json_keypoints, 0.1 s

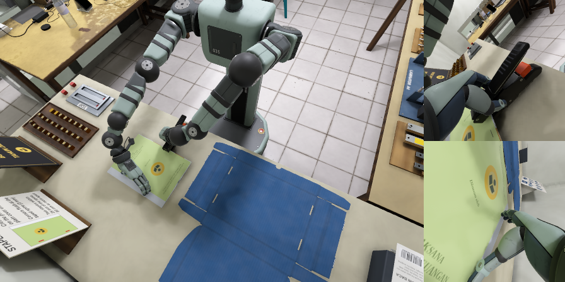R 721 -97 800, 47 -2 -88, 6 100 1, 81, tips 12 -31 89, 17 110 90, 3 111 91, -11 111 87. L 494 -53 841, -13 -2 -99, 7 100 -3, 19, tips 13 -23 104, 17 -55 105, 4 -54 105, -10 -53 102. Base. Camera 773 345 1606, -39 -28 -87, -49 87 -6
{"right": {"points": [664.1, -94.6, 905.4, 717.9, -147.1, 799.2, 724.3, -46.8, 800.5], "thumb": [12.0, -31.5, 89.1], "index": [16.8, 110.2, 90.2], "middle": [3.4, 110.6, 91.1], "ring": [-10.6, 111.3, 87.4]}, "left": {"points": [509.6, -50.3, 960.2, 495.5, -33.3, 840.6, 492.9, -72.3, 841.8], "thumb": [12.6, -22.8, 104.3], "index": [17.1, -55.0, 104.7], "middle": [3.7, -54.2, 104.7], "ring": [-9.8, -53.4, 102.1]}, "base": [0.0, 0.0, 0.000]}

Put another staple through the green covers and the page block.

{"right": {"points": [663.9, -94.4, 897.8, 716.8, -147.7, 791.6, 723.5, -47.3, 792.2], "thumb": [15.9, -31.5, 89.1], "index": [20.6, 108.3, 91.9], "middle": [3.3, 111.1, 91.4], "ring": [-10.5, 111.3, 87.3]}, "left": {"points": [509.9, -79.1, 960.4, 495.3, -69.7, 841.1, 493.6, -93.7, 841.8], "thumb": [13.5, -51.7, 92.3], "index": [16.8, -39.8, 99.5], "middle": [4.3, -45.0, 101.0], "ring": [-10.0, -48.5, 100.9]}, "base": [0.1, -0.1, 0.000]}
